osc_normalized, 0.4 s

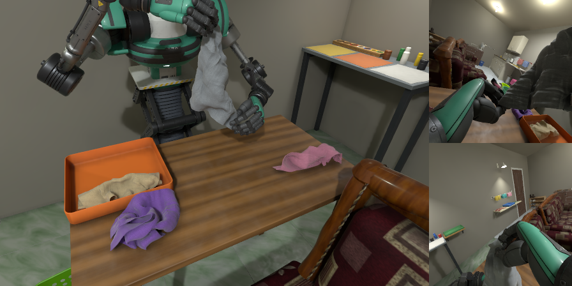R 530 -32 434, -12 82 -56, 91 32 27, 0, tips 16 44 122, 21 59 124, 4 58 124, -13 55 122, -28 57 109. L 567 24 153, 9 -93 -35, -97 0 -25, 0, tips 16 -43 123, 21 -57 125, 4 -56 124, -13 -53 122, -28 -54 109. Base. Camera 1140 -333 541, -73 38 -56, 46 89 1

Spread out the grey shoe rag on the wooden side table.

[0.024, -0.196, -0.090, -0.001, 0.000, -0.054, 0.99, 0.000, 0.000, 0.000, 0.000, 0.000, 0.000, 0.000, 0.000, 0.000, 0.000, 0.000, 0.000, 0.000, 0.000, 0.000, -0.017, 0.257, 0.175, 0.088, 0.007, 0.020, 1.00, 0.000, 0.000, 0.000, 0.000, 0.000, 0.000, 0.000, 0.000, 0.000, 0.000, 0.000, 0.000, 0.000, 0.000, 0.000, 0.000, 0.000, 0.000]
